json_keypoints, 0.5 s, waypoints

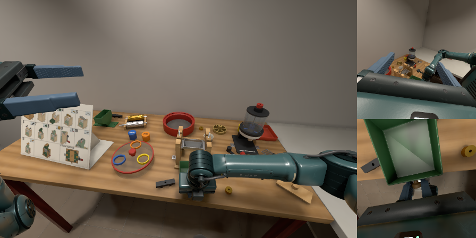R 382 -9 934, 15 3 -99, 12 -99 -1, 21. L 328 232 1353, 55 -83 -7, -83 -54 -12, 110. Base. Camera 117 12 1435, 82 11 -56, 14 -99 0
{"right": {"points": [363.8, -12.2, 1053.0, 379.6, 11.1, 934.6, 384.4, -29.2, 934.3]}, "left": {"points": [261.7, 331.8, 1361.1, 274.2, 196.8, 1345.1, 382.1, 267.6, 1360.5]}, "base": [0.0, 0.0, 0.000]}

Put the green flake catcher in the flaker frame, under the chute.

{"right": {"points": [385.8, -15.6, 1050.6, 403.0, -1.9, 932.2, 405.2, -23.1, 932.0]}, "left": {"points": [261.4, 331.8, 1361.1, 274.0, 196.8, 1345.0, 381.9, 267.6, 1360.5]}, "base": [-0.2, 0.1, 0.000]}
